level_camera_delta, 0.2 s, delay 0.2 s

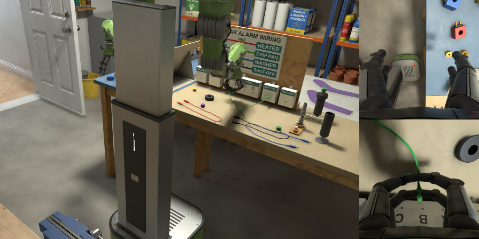R 351 684 1723, -1 100 0, -86 0 51, 0, tips 18 -7 130, 18 5 130, -18 10 129, -18 -10 129. L -392 617 1841, 0 100 0, 65 0 76, 126, tips 18 74 147, 18 -74 147, -18 -74 147, -18 74 147. Base. Camera 746, 2 46 89, 100 -5 0

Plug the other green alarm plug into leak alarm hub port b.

R501512525500510500500t500517486i500475479m500476484r500524483 L500500500 B500500500
